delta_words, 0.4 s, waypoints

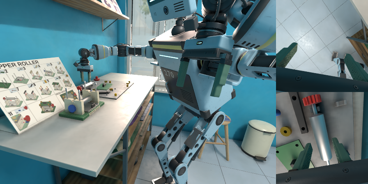R -395 295 1116, -1 100 0, -97 -1 24, 47. L 157 103 371, -14 98 -15, -41 8 91, 110. Base. Camera 370, 1 32 95, 100 -4 0

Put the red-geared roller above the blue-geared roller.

R down 39 away 1 tipaway 0 L right 0
